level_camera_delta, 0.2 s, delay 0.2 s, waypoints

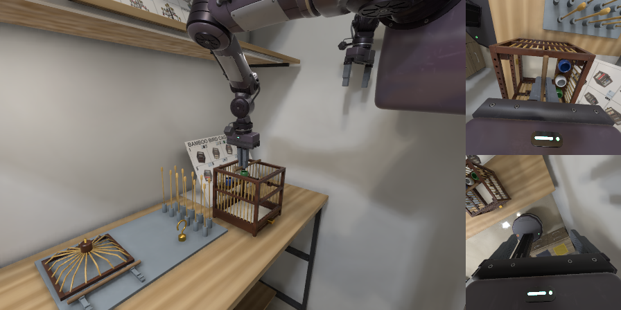R 462 -41 909, 0 100 0, 86 0 51, 110. L 47 257 797, 6 99 8, -79 0 61, 9. Base. Camera 487, 1 27 96, 100 -4 0

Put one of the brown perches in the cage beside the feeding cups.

R500500500500500500500 L502502504500500500497 B500499500
